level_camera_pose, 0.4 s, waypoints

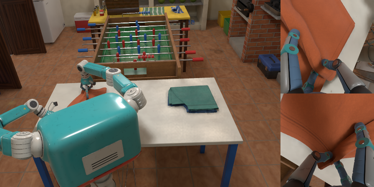R -427 1016 1575, -1 99 15, -100 -1 -4, 2, tips 0 7 118, 78 0 121, 0 22 120, -78 0 121. L -525 1013 1186, 67 74 3, 74 -67 2, 0, tips 0 -9 117, 77 0 121, 0 -23 121, -77 0 121. Base. Camera 1055, -3 56 83, 100 5 0
R393754644499599515400499496002t500500500i500500500m500500500r500500500 L369753546567574503574433502000t500500500i500500500m500500500r500500500 B500500500

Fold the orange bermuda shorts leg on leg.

R393754644499599515400499496049t500461506i519500487m500509504r483500489 L369753546567574503574433502049t500542505i518500488m500492503r481500487
